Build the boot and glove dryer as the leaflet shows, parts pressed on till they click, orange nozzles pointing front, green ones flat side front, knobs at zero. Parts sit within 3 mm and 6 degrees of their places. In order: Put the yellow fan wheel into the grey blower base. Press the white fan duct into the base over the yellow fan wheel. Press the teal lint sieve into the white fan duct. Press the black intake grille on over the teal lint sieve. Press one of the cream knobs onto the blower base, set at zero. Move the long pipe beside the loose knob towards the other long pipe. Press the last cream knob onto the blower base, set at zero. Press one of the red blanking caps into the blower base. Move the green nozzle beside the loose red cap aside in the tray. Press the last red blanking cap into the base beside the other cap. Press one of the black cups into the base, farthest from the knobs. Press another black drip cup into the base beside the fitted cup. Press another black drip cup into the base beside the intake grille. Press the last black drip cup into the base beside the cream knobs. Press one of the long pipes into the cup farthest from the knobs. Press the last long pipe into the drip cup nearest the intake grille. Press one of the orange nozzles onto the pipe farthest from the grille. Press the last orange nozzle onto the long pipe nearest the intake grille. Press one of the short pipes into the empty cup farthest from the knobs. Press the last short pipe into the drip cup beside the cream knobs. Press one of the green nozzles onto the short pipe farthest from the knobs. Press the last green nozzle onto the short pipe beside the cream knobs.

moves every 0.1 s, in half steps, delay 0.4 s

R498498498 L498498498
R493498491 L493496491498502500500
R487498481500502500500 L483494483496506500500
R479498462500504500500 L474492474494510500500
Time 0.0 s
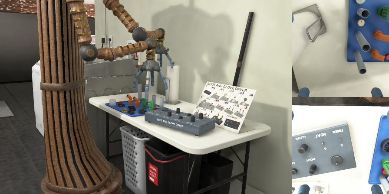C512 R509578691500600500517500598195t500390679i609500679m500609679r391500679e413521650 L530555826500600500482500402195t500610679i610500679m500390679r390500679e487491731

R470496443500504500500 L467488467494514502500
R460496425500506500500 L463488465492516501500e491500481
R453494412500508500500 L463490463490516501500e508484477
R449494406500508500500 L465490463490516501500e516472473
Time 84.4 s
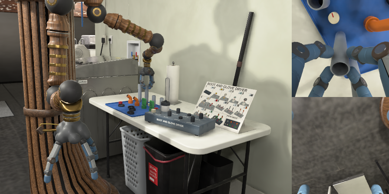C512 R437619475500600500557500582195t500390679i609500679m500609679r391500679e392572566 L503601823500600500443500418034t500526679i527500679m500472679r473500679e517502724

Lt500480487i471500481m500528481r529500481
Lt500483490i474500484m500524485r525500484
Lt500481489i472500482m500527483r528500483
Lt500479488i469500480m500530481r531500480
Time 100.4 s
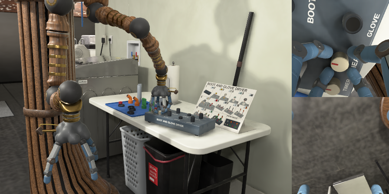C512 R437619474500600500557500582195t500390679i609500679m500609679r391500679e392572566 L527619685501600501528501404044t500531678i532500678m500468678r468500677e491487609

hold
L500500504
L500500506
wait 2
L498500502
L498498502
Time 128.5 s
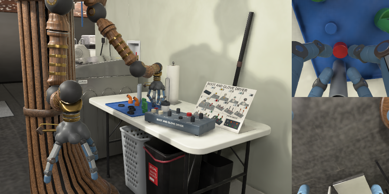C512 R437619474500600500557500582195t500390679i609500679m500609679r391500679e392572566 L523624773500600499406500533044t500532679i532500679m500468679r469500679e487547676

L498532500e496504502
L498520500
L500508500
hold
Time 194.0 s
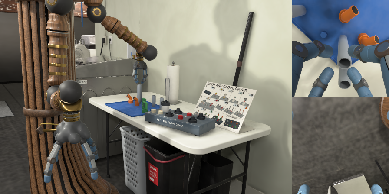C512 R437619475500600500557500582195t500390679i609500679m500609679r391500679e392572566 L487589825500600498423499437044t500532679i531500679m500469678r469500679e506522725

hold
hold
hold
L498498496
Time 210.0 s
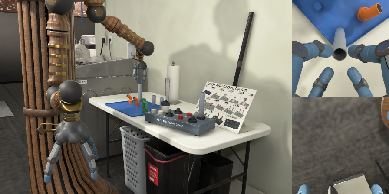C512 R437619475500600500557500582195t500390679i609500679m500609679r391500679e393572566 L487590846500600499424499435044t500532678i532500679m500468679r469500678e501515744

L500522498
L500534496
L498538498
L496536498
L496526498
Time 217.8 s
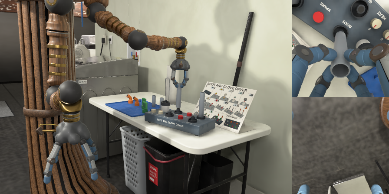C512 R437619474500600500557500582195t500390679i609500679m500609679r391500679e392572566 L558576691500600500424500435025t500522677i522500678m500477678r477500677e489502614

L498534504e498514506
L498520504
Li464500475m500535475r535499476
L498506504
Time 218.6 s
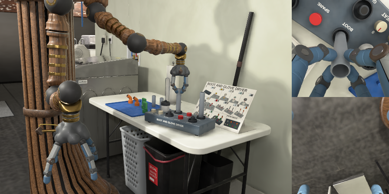C512 R436619474500600500557500582195t500390679i609500679m500609679r391500679e392572566 L558585691500600500424500435025t500522677i522500677m500478677r477500677e488506615

Lt500481489i472499482m499528483r527500483
Lt500494497i490500495m500510495r510500495
Lt500501500i501500500m500499500r499500500
Lt500501500
Lt500501500i501500500m500499500r499500500
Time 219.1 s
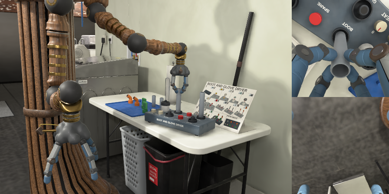C512 R437619474500600500557500582195t500390679i609500679m500609679r391500679e392572566 L558585691500600500424500435025t500522677i522501678m500478677r477500677e488506615

Lt500502500i501500500m500498500r498500500
Lt500505500i506500500m500495500r495500500
Lt500507500i507499500m500493500r493500501
Lt500505501m500495501r495500501
hold
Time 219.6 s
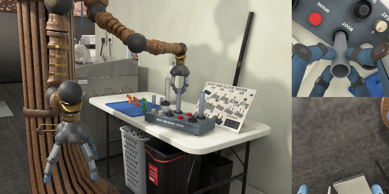C512 R437619474500600500557500582195t500390679i609500679m500609679r391500679e392572566 L558585691500600500424500435030t500525678i525501678m501475678r475500677e488506615

Li501500501
hold
hold
hold
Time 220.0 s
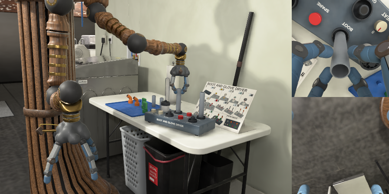C512 R437619474500600500557500582195t500390679i609500679m500609679r391500679e392572566 L558585691500600500424500435043t500532679i532500678m501469679r469500678e487506615

L500486502m499500500r499500501
L498470502
L498450504
L493438507e509472493
L486442519500504500500e512474497
L477458536500508500500t500503500i503500500m500497500r498500500
L463480559500512500500t500505500i505500500m500495500r495500500
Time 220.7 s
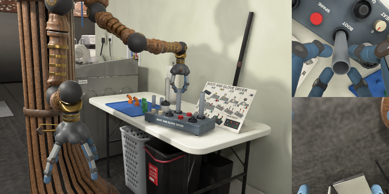C512 R437619474500600500557500582195t500390679i609500679m500609679r391500679e392572566 L558582691500600500424500435044t500532679i532500679m500468679r468500679e488505615

L452500578500516502500r496500500
L443516588500518502500
L440522592500518500500e521534544
L441526590500518500500e520536548
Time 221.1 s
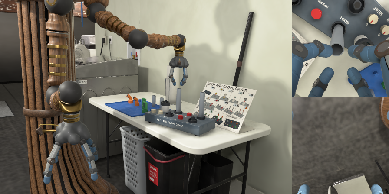C512 R437619474500600500557500582195t500390679i609500679m500609679r391500679e392572566 L555571695501600500422501437045t500532679i532500679m500468679r468500679e490501614

L443530588500520500500e518540554
L443534588500520500500
L443534588500518500500
L441532590500518500500
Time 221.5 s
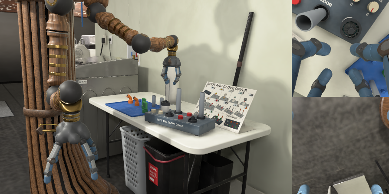C512 R437619474500600500557500582195t500390679i609500679m500609679r391500679e392572566 L544573713501600500415501448053t500537679i537500679m500464679r464500679e494507622

L441532590500518500500
L443534588500518500500e511540567
L443534588502518500500
L443532588502518500500
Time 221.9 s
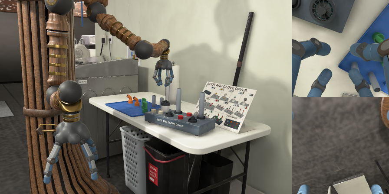C512 R437619474500600500557500582195t500390679i609500679m500609679r391500679e392572566 L532580732500600500408500461053t500537679i537500679m500463679r464500679e497517635

L443530588500518500500
L443532588500518500500e498536578
L441532588502518500500e494534578
L441532586502518498500e488536577
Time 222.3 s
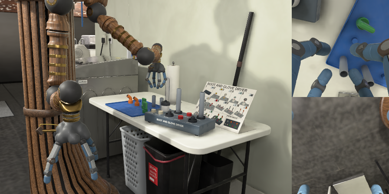C512 R437619474500600500557500582195t500390679i609500679m500609679r391500679e392572566 L519587751500600500403500475053t500537679i537500679m500463679r464500679e499527650

L441532586500518498500e486534579
L443532586502518500500e483530581
L443532588502518500500e479528581
L443532588502518498500e477524580
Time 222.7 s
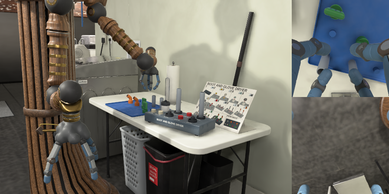C512 R437619474500600500557500582195t500390679i609500679m500609679r391500679e392572566 L507594770499600499401499489053t500537679i537500679m500463679r464500679e499535668

L443532584502518498500e476520578
L452530574502516498500e477516566
L459530561502512498500e478512552
L473526540502508498500e483508533
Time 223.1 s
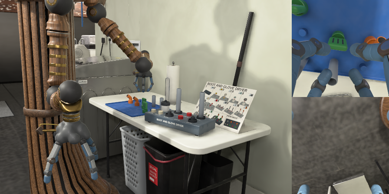C512 R437619474500600500557500582195t500390679i609500679m500609679r391500679e392572566 L495602789499600499400499504053t500537679i537500679m500463679r464500679e495542687

L484520521504506500500e489506513
L495510508504502500500e496504502
hold
hold
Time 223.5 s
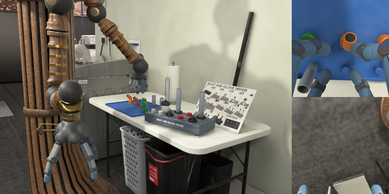C512 R437619475500600500557500582195t500390679i609500679m500609679r391500679e392572566 L484609806500600498401500516053t500537679i537500679m500463679r464500679e490545704

L498496500
hold
hold
hold
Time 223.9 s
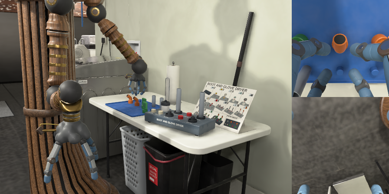C512 R437619475500600500557500582195t500390679i609500679m500609679r391500679e392572566 L482612809500600499402500518053t500537679i537500679m500463679r464500679e489546706

L500498498
hold
L498496498
hold
hold
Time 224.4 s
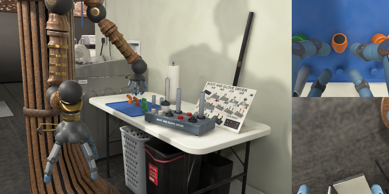C512 R437619475500600500557500582195t500390679i609500679m500609679r391500679e392572566 L482612809500600500402500518053t500537679i537500679m500463679r464500679e489546706

L498522500
L498544500
L496558500
L496564500e486510499
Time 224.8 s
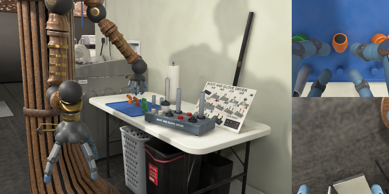C512 R437619475500600500557500582195t500390679i609500679m500609679r391500679e392572566 L482612809500600500402500518053t500537679i537500679m500463679r464500679e489546705

L498566498e488510501
L500560498e488510501
L498544498
L498524500
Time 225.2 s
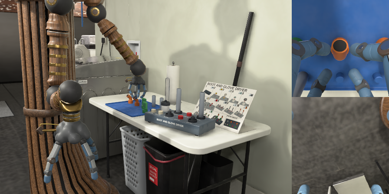C512 R437619475500600500557500582195t500390679i609500679m500609679r391500679e392572566 L482622809499600499402499518053t500537679i537500679m500463679r464500679e486548705

L498510500
hold
hold
Lt500497500i496500500m500503500r504500500
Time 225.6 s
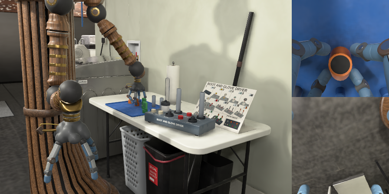C512 R437619475500600500557500582195t500390679i609500679m500609679r391500679e392572566 L482634809499600499402500518053t500537679i537500679m500463679r464500679e484550706

Lt500492500i491500500m500508500r506500500
Lt500490500i494500500m500510500
Lt500495500i494500500m500505500r506500500
Li498500500r503500500
Lt500491495i484500493m500515493r515500493
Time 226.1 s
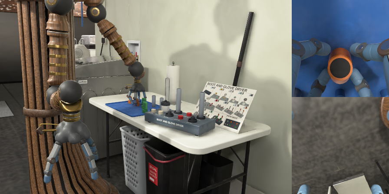C512 R437619475500600500557500582195t500390679i609500679m500609679r391500679e392572566 L482635809500600500402500518052t500536679i536500679m500464679r464500679e483551706

Lt500481489i472500484m500528484r527500484
Lt500478487i467500479m500533479r531500480
Lt500478488r531500481
Lt500477486i465500477m501535477r533500478
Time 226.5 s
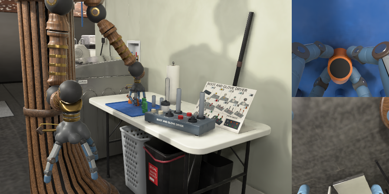C512 R437619475500600500557500582195t500390679i609500679m500609679r391500679e392572566 L482635809500600500402500518039t500529679i530500680m500470679r471500679e483551706

Lt500476486i464500477m501536477r534500478
hold
hold
L498484500
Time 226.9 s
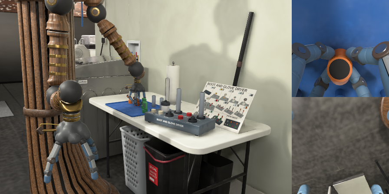C512 R437619475500600500557500582195t500390679i609500679m500609679r391500679e392572566 L482635809500600500402500518034t500526677i527500678m499473678r473500677e483551706

L498468498
L500444496
L505424490e523484490
L516412477e532480478
L527408460498498500500e531480464
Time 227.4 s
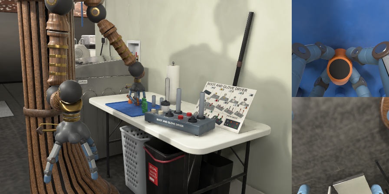C512 R437619475500600500557500582195t500390679i609500679m500609679r391500679e392572566 L482632809500600500402500518034t500526677i527500678m500473678r474500677e483551706

L541418443498496500500e528482450
L550434430e525482436
L557450420498496500500e522482428
L561460415498496502500e518482423
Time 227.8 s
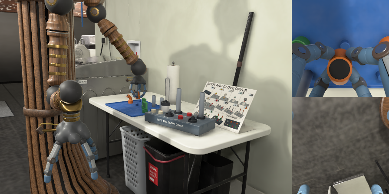C512 R437619475500600500557500582195t500390679i609500679m500609679r391500679e392572566 L485616805500600500402500518034t500526677i527500678m500473678r474500677e487548702

L563464413498496502500e516480423
L563466413e514476423
L563466413498496500500
L563466413
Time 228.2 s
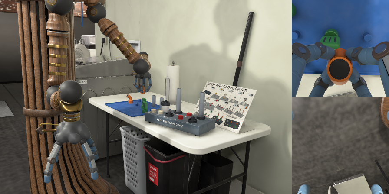C512 R437619474500600500557500582195t500390679i609500679m500609679r391500679e392572566 L496603790501600501401500514034t500526677i527500678m500473678r474500677e492545688

L563464415498496500500
L563466415498496502500e507466432
L563466415498496502500e509462435
L563466415498496500500e505464436
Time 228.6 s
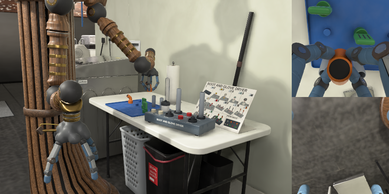C512 R437619474500600500557500582195t500390679i609500679m500609679r391500679e392572566 L510595771500600501401500512034t500526677i527500678m500473678r474500677e495540671

L561466415498496500500e501466440
L561464415498496500500e499464442
L561466417e498462446
L563466417498498500500t500476485i464500476r533500479
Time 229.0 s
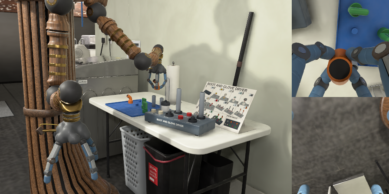C512 R437619474500600500557500582195t500390679i609500679m500609679r391500679e392572566 L525588752500600501400500509034t500526677i527500678m500473678r474500677e495533655

L563466417498496500500
L561466417498496500500e508442446
L561466417498496500500e515424443
L563466417500496500500e506436450
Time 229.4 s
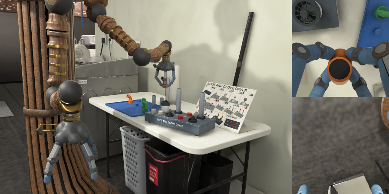C512 R437619474500600500557500582195t500390679i609500679m500609679r391500679e392572566 L538580732500600500400500506034t500526677i527500678m500473678r474500677e494526641

L563472417500496500500e497458462
L563480415e492470469
L565488415500496498500e494470473
L565494415
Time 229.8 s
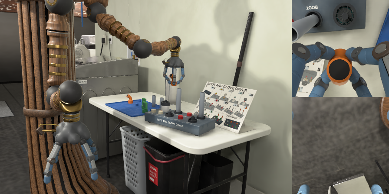C512 R437619474500600500557500582195t500390679i609500679m500609679r391500679e392572566 L553573713500600500400500502033t500526677i527500678m500473678r474500677e495514629

L563498413498496500500
L565498413498496500500
L565500415498496498500
L563500415498496498500e508474495
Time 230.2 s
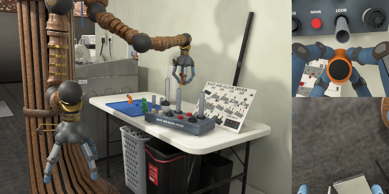C512 R437619474500600500557500582195t500390679i609500679m500609679r391500679e392572566 L567569694500600500400500499033t500526677i527500678m500473678r474500677e494506621

L556502422e508476497
L547506438498498498500e510484503
L531514458
L518516479
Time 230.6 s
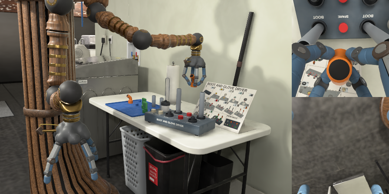C512 R437619474500600500557500582195t500390679i609500679m500609679r391500679e392572566 L582569674499600500400499496033t500526677i527500678m500473678r474500677e494501619

L504512494
hold
L498498502500500498500
L498498502i464501476m500536476r533500480
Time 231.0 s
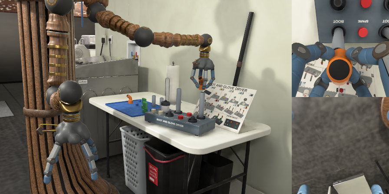C512 R437619474500600500557500582195t500390679i609500679m500609679r391500679e392572566 L591572661499600500400499495033t500526677i527500678m500473678r474500677e496497619

L498500504
L498504504
L498508504498500498500
L498514504
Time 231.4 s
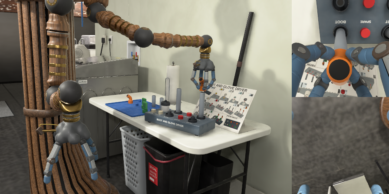C512 R437619474500600500557500582195t500390679i609500679m500609679r391500679e392572566 L592573661500600500400500495033t500526677i527500678m499473678r474500677e496498619

L498520504
L498526502
L498532502
L498534504
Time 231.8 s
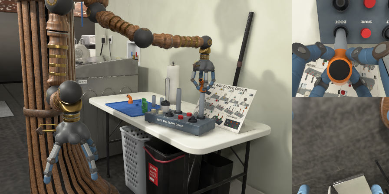C512 R437619474500600500557500582195t500390679i609500679m500609679r391500679e392572566 L591574661501600499400501495033t500526677i527500678m499473678r473500677e496499619

L498536504e503510510
L498530502t500476486i464500477m501536477r535500477
hold
L498512502
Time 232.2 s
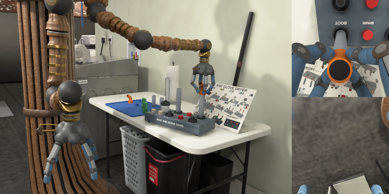C512 R437619474500600500557500582195t500390679i609500679m500609679r391500679e392572566 L591580661501600499400501495033t500526677i526500677m499473677r473500677e495502620

L498502502
L498502502
hold
hold
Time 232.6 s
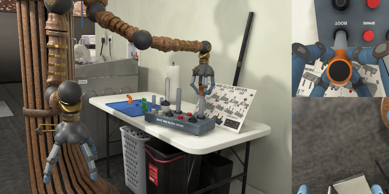C512 R436619474500600500557500582195t500390679i609500679m500609679r391500679e392571566 L592581661501600499400501495033t500526677i526500677m499473677r473500677e496502621

hold
L498502502500500500500t500481490i472500484m501528484r527500484
Lt500494497i490500496m500510496r510500496
Lt500501500i501500500m500499500r500500501
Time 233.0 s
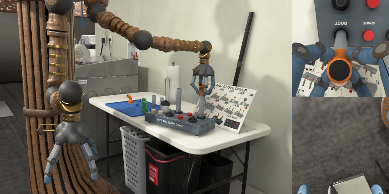C512 R437619474500600500557500582195t500390679i609500679m500609679r391500679e392572566 L592581661501600499400501495033t500526677i527500677m499473677r473500677e496502621

Lt500501500r499500500
Lt500501499i501500499m500499499r499500499
Lt500502499i501500499m500499499r498500499
Lt500505500i506500500m500495500r495500500
Lt500507501i508500501m501493501r493500501
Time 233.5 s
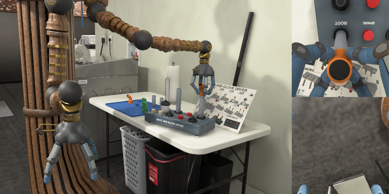C512 R437619474500600500557500582195t500390679i609500679m500609679r391500679e392572566 L592581661501600500400501495037t500528677i528500678m499471678r472500678e496502621

Lt500505502i506500501
hold
Lm500499501
hold
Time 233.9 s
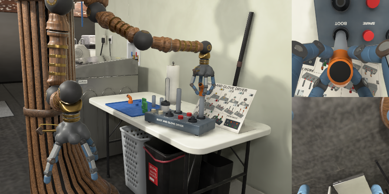C512 R437619474500600500557500582195t500390679i609500679m500609679r391500679e392572566 L592582661501600499400501495044t500532677i532500678m499468677r468500678e495502621

hold
hold
L498500504
L498500506
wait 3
L498486502
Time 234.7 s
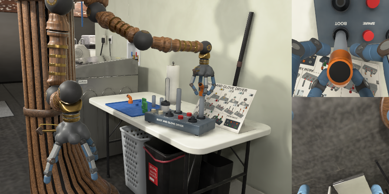C512 R437619474500600500557500582195t500390679i609500679m500609679r391500679e392572566 L592582661501600499400501495053t500536679i536500678m500464679r464500678e495502621

L498468502
L498446502
L498428504e509466491
L498410504e513454489
L498400502e513450489
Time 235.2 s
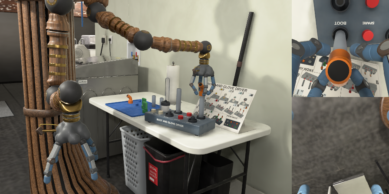C512 R437619474500600500557500582195t500390679i609500679m500609679r391500679e392572566 L591581661501600499400501495053t500536679i536500678m500464679r464500678e495502621

L496404506e513456493
L493418511e510464497
L482448527500502502500e508480501
L468478544e500498500
